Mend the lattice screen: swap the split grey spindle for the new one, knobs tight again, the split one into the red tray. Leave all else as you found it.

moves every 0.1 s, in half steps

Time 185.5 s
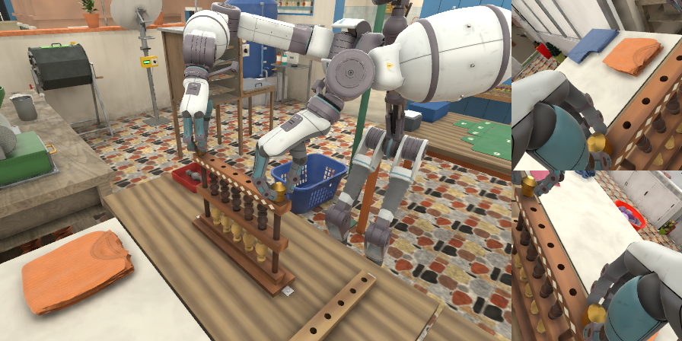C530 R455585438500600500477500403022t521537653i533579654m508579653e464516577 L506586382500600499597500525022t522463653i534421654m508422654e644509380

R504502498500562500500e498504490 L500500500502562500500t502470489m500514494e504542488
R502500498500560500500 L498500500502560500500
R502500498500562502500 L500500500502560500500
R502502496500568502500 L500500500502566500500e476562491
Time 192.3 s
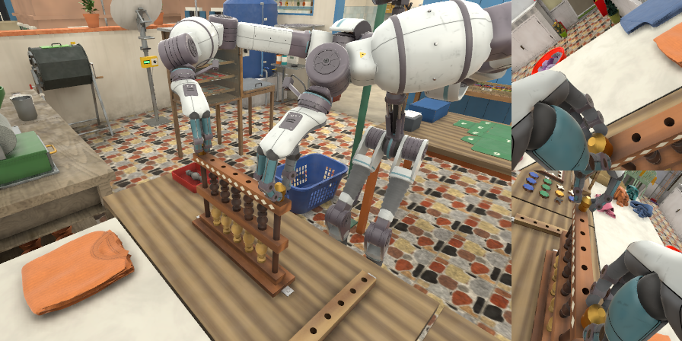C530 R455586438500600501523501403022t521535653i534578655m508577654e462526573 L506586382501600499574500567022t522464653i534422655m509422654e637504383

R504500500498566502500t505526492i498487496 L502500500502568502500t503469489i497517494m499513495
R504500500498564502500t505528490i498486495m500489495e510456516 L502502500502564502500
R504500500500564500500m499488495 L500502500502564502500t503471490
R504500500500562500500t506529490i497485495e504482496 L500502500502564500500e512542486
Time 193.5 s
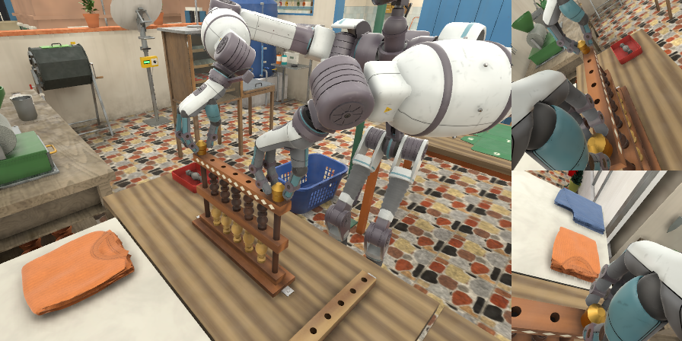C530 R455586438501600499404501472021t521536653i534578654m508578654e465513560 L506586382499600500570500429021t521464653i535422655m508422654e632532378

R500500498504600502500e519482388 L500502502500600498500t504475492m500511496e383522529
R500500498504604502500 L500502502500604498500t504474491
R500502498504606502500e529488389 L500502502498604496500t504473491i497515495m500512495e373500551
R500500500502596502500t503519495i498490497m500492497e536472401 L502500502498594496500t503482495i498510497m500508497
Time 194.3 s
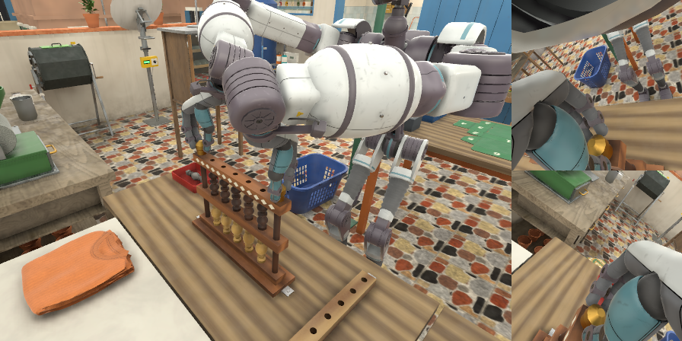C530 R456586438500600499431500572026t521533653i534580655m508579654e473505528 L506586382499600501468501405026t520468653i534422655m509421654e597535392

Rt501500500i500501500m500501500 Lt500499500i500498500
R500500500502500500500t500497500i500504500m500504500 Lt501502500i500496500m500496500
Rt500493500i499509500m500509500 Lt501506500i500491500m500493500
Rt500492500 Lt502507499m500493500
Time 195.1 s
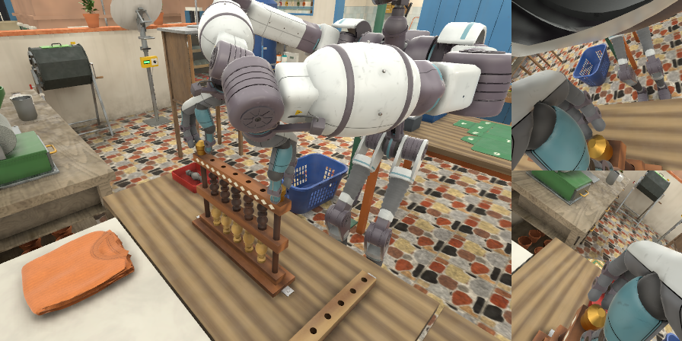C530 R455586438500600500427500568041t521527653i534588655m509588654e473505529 L506586382500600500474500403041t522473653i533412655m509412654e598535391

R502500500498406500500 L502500498500406502500
R504496502498396500500e476490599 L504496500500396502500e625498447
R504496502498394500500 L504496502502394504500
R502498502498394498500e477512612 L500498500502394504500e625482465
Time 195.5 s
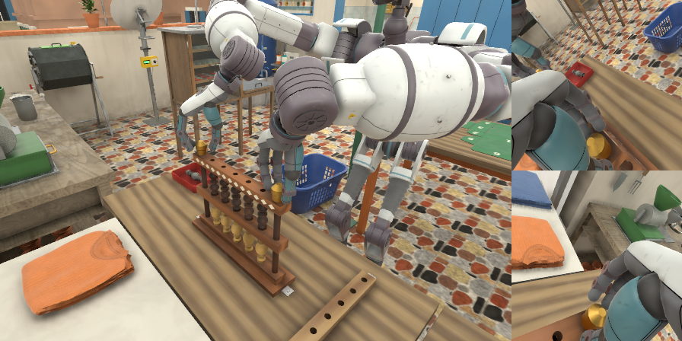C530 R456586437499600501400499502041t521527653i534588655m509588654e469503548 L506586382502600499545498411040t522472653i533412655m509412654e621534381

R500502502498400498500 L500500500502400504500
R498500502496410498500e484526596 L500500500502410504500e592458486
R498500502496418498500 L500502500500416504500
R498496500496426498500e494514566 L500498500500424504500
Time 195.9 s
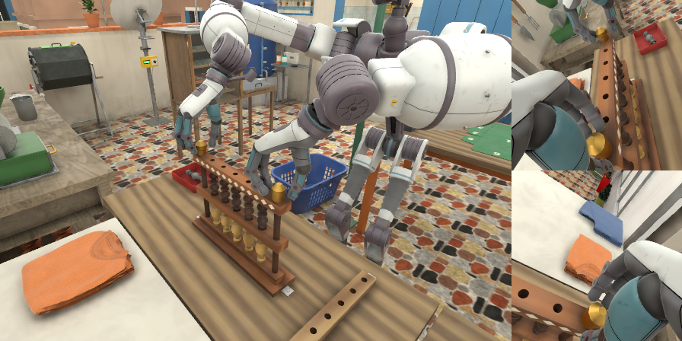C530 R456586438500600501421500439041t521527653i534588655m509589654e466508567 L506586382502600499591498460040t522472653i533412655m509412654e639525378

R500500500498432498500 L502500502500432504500
R498498498498436498500e497516538 L502498500500436504500e522434511
R498502500498438498500 L500500500500438502500
R496498500496438498500 L498500500500438502500
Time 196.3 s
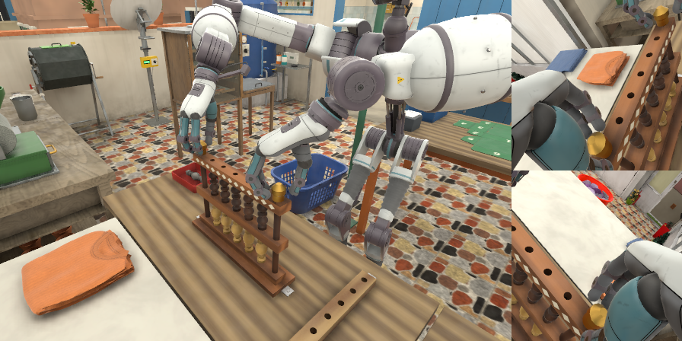C530 R456586438499600501459501409041t521527653i534588655m509589654e465511575 L506586382500600500600499507040t522472653i533412655m509412654e644512380

R498498498498438498500 L500500502498438500500e494462512
R498500498498438498500e486562504 L500500502498438500500e490498502
R500500496498436498500 L500500498498436500500e482522496
R496504500500434498500 L498504496498434500500
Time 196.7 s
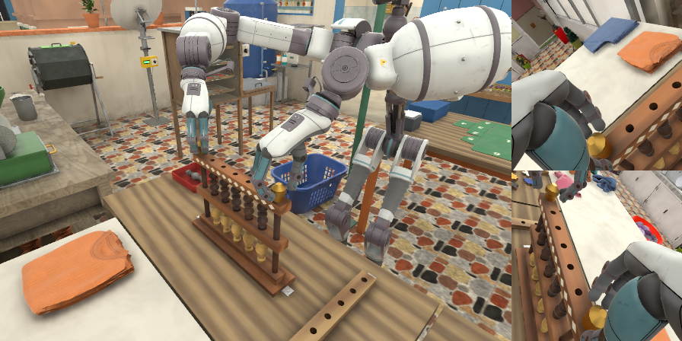C530 R456586438499600500499500400041t521527653i534588655m508589654e463522576 L506586382500600500589500546040t522472653i533412655m509412654e642510381

R498500498500432498500 L498502500498432500500
R498500500500426498500 L498498502498424500500e440474519
R500500500500420498500 L500498502498418498500
R500500498502412498500 L498500500498412498500e411476530
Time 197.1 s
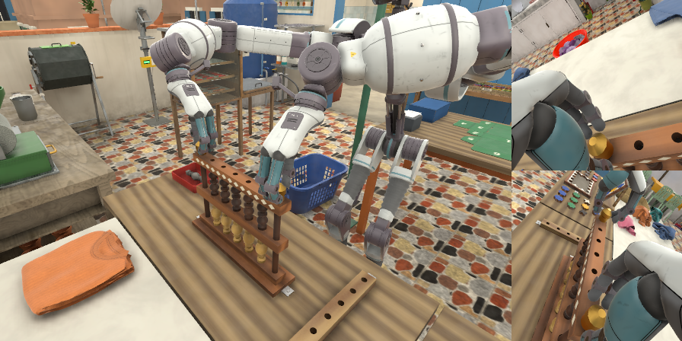C530 R456586438499600499556500417041t521527653i534588655m508588654e461531567 L506586382499600500546500589040t522472653i533412655m509412654e631507384

R500502496502402498500 L498504500500402498500
R500500496502396500500e513512380 L498502498500396498500e393490542
R500502496504394500500 L500502500498394496500
R500498498504394500500e529486373 L500498502498396496500
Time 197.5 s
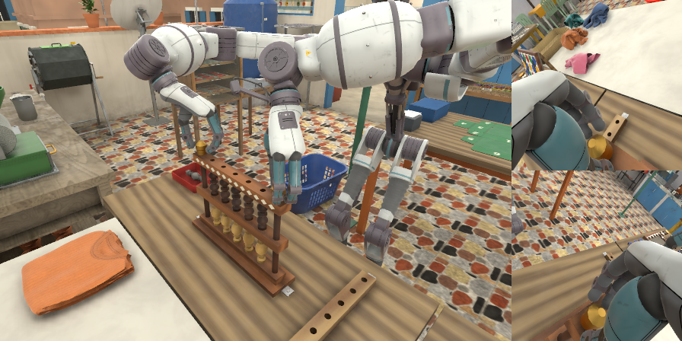C530 R455586438500600498598500478041t521527653i534588655m509589654e463535544 L506586382498600501473499596040t522472653i533412655m509412654e611505391

R502500498504396500500i500499500 L500500504500396496500e405506548
R502496498504416502500t500504500i500496500m501497500 L500498502500414496500t500497500i500504500m500503500e419498546
R502498500504446502500t500507500i500492500m501494500 L500498502498444496500t500493500i500507500m500506500
R500498502504472502500t500510500i500490500m500491500 L500498502500472498500t500491500i500510500m500509500
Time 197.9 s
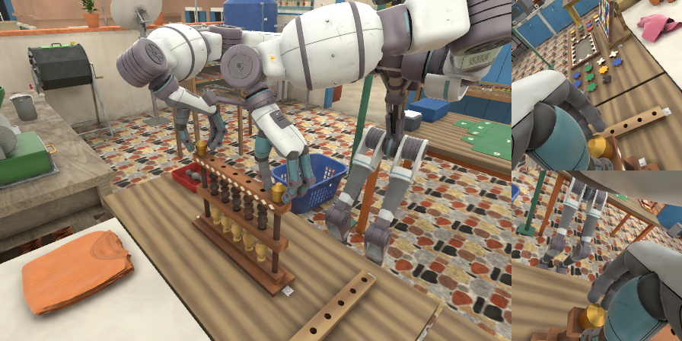C530 R455586438501600499593500537034t521531653i534584655m509586654e468532527 L506586382500600500423500564034t522469653i533416655m509415654e596507399

Rt500506500i500494500m500491500 Lt500494500i500505500m500504500
Rt500498500i500495500m500496500 Lt500503500i500505500m500504500
Rt500501499i499498499m500501500 Lt500499499i500501499m501500500
R500500500500500500500t502519495i498490497m499493497 Lt501481495i499509497m500507497
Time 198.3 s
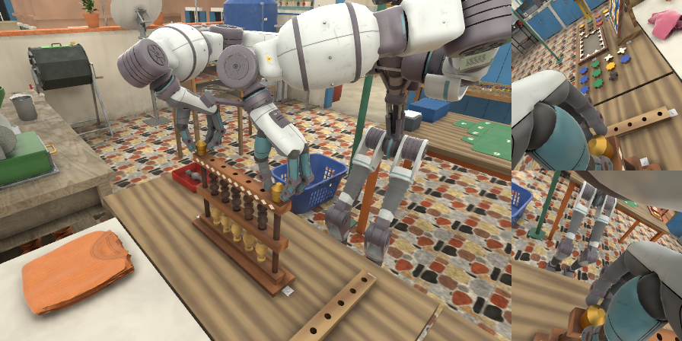C530 R456586438500600500591500541026t521532653i534579655m509580654e469532525 L506586382500600500420500560027t522469653i534421655m509421654e595508400

Rt503534488i497484494m499487494 Lt503465488i498515495m499514494
R500500500500526500500t503532489 L500500500500528500500t503468490i498514496m499512495
R502500500500568500500i498484495m499487495e479500558 L502500498500568500500t504466487i498516494m499514494e546468483
R502498500500596500500 L502500500500596500500t505464486i497517494m499515493
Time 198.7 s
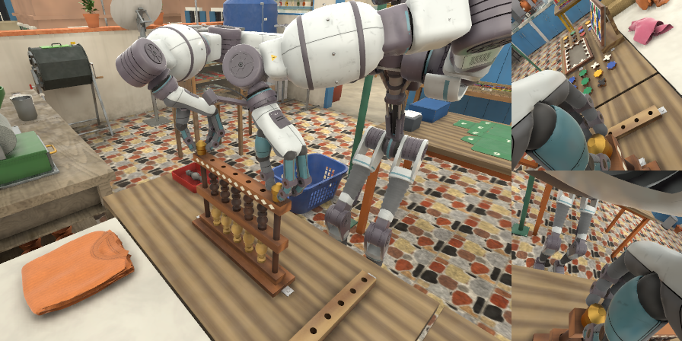C530 R455586438500600501598500520022t521536653i534578655m509578653e467533530 L505586382500600500436500577022t521464653i534423654m509422653e599505398

R502500500498606500500t504533488i497482494m499486494e469498611 L502500500500604500500t506461484i497519493m499517493e589472464
R502500500498606500500t505535487i497482494m500485494 L502500498500606502500t505460483m499518492
R502500500496606500500t505537485i497481493m500485493e481490624 L504502498500606502500t505461484m500517493e605492460
R502500500496602500500t505535487i497482494m500486494 L504502498502602502500t505463485i497519493m500516493
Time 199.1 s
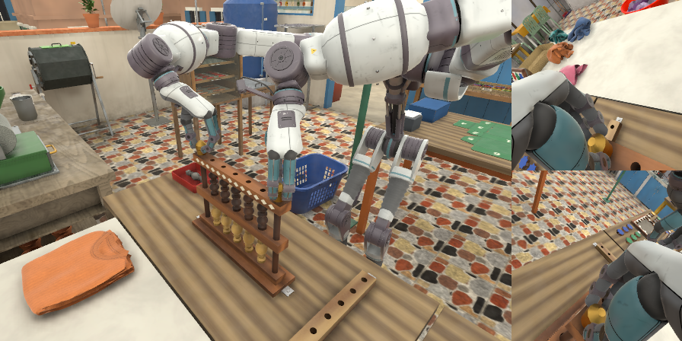C530 R455586438499600501584502445021t521536653i535577654m509578653e462531553 L506586382501600499508500600021t521464652i534422654m508422653e618501390

R502500500496596498500t505533488i496484494m499487494e496478604 L502502498502596500500t504465486i497518493m500515493e599514464
R502500500496590498500t505530490i496485495m499488495 L502502498502590502500t504468488i497516494m499514494
R502500500496580500500t505528491i497486496m499489496 L502502498502582502500t503469489i497515495m499513494e577520476
R502500500498572500500t505527491m500490496 L502502498502574502500t503470489e560510485
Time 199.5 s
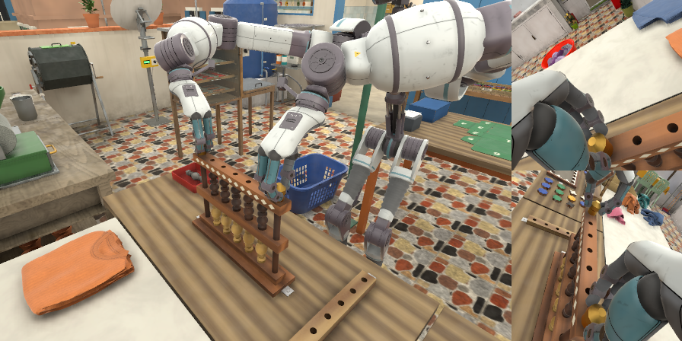C530 R455586438500600501532501405022t520536653i534578655m508578654e462526571 L506586382501600499568500573021t522464652i534422654m509422653e635504384

R502500500498568500500t505526491i498486495 L500502498502570502500
R502500500498566500500t504525492i498487495m500490496e511452524 L502502498502566502500t503471490e540526485
R504500498498564502500 L502502498502564502500t503470489
R504500500500564502500t505526492i497486496e508466502 L500502500502564500500
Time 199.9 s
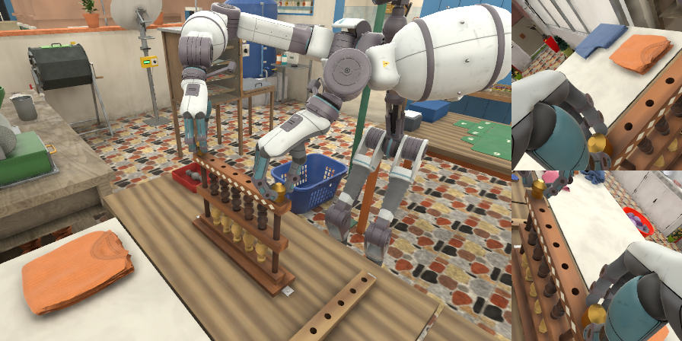C530 R455586438501600500489500401022t520536653i534578655m509578654e464516576 L506586382500600499593500538021t522464652i534422654m509422653e643509381

R502500500500562502500t505528491i497485495m500489495 L500502500502562500500e512538488
R502500498500560502500m500488495 L500502500502562500500t503468488i497517494m499514494
R502500500500560502500 L500502500502560500500e494554488
R502500500500564500500m499488495 L500502500502562500500
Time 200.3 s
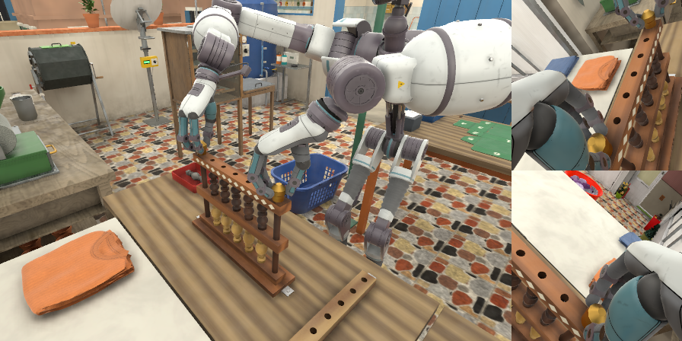C530 R455586438500600499442500419022t520536653i534578655m509579654e465511573 L506586382500600499599500487021t521463652i534422654m508422653e644519378

R502500498502570500500 L500502500502568500500
R502500500502574502500 L500502500500574498500e452554499
R500502500502580502500 L500502500500582498500
R500502500502590502500e516472406 L500502502500590498500e414540512
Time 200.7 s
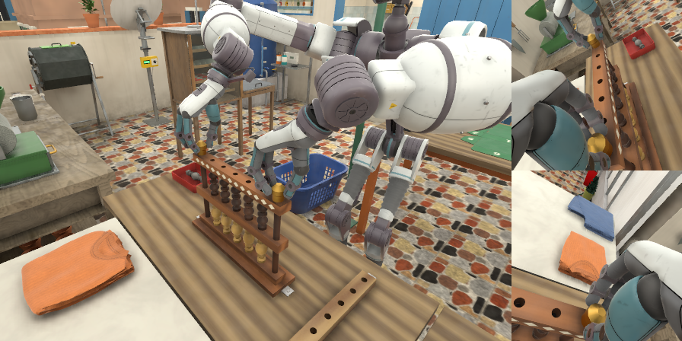C530 R455586438501600499408500460021t521536653i534578655m508578654e466507562 L506586382499600499578500437021t521463652i534422654m508422653e635531378

R500500500502598502500 L500502502500596498500
R500500500504602502500e525482389 L500502502500600498500e381516531
R498500500504604500500 L500502502500604496500
R498500500504606502500e526502393 L500502502498606496500e371498553
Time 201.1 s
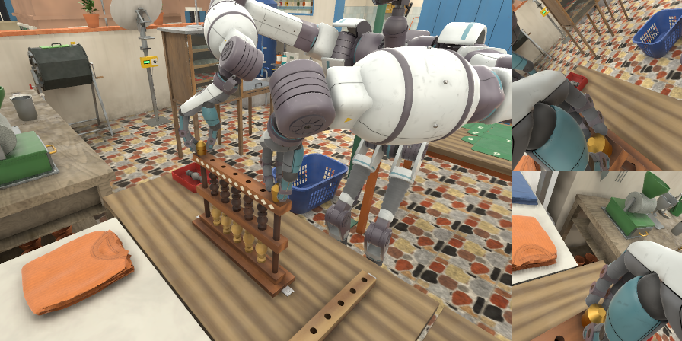C530 R456586438501600499403501523022t521536653i534578655m508578654e470504540 L506586382498600501525501403021t521463652i534422654m508422653e612536384

R498500500504588502500t503514496i499492498m500494498 L500500504496588496500t502483495i498509497m500508497
R500500500504558502500t500501500i500501500m500501500 L500500504496558496500t501500500i500500501m500501500
R500500502502530500500t501500500 L502500502498530496500t500501500i500499500m500499500
R500500502502512500500t501500500i500501500m500501500 Li500499500
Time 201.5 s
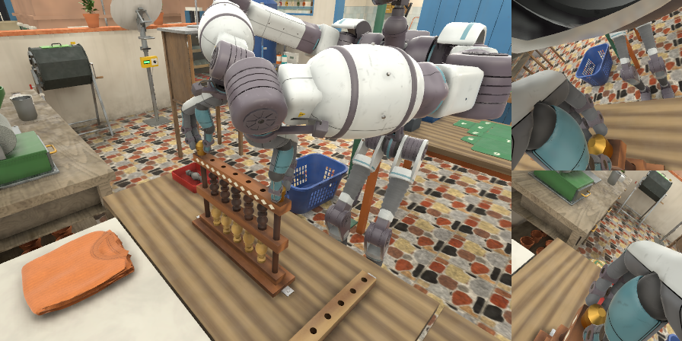C530 R456586438500600500430500572025t520534653i534579655m508580654e473506528 L506586382499600501469501405025t521467653i534421655m508422653e597536392

Rt501500500i500501500m500501500 Li500499500m500498500
R500500500i500501500 Lt500499500i500498500
Rt500496500i500505500m500505500 Lt500503500i500495500m500495500
Rt501493499i499510499m500508500 Lt500506500i500492500m501491500
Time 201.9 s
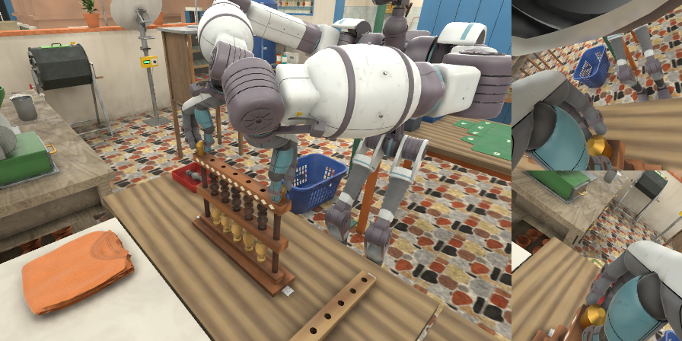C530 R456586438500600500431500573029t520532653i535581655m508582654e473507528 L506587382500600501469500405029t521468653i534419654m508419654e597536392

R500500500500498500500t501493500i499508500 L498500502498498500500t501507500m501493501
R500500500500466500500t501497500i499504500e495486526 L500500500498466500500t501503500e534496481
R500500500500424500500 L500500500500424500500
R504498502498400500500t500501500i500499500e478484590 L504498498500400502500e613500447
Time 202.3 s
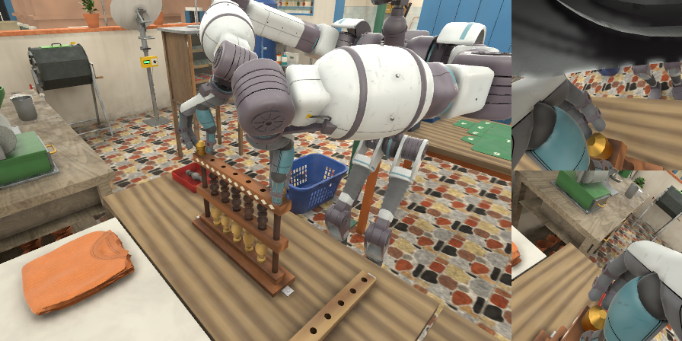C530 R455586438500600501415500552042t521527653i533589655m508588654e472505533 L505587382501600499495499400041t521473653i534412655m509412654e604535388

R506498502498394500500m501500500 L504498500500394502500
R504498502498394498500e475504609 L502496500502394504500e629484457
R500502502498396498500 L500500500502396504500
R498500502498402498500e482522604 L500498498502404504500
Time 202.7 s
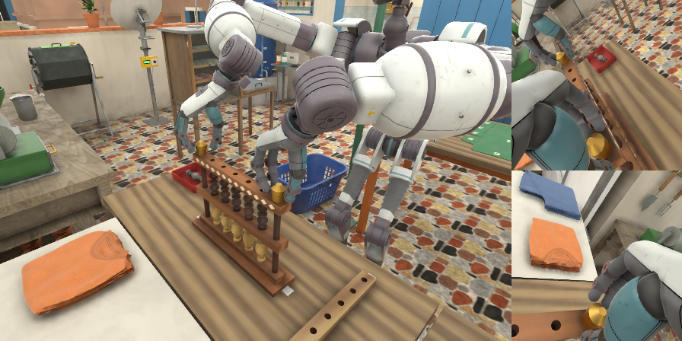C530 R456586437500600501403500478041t521527653i534588655m509588654e467505555 L506587382502600499566498425041t521473653i534412655m509412654e629532379

R500500502496412498500m500500501 L500500500502412504500e588462488
R500498502496420498500e492518578 L500498500500420504500
R500498502496428500500e497512560 L502498500500428504500
R498500500496432498500 L502498500500434504500
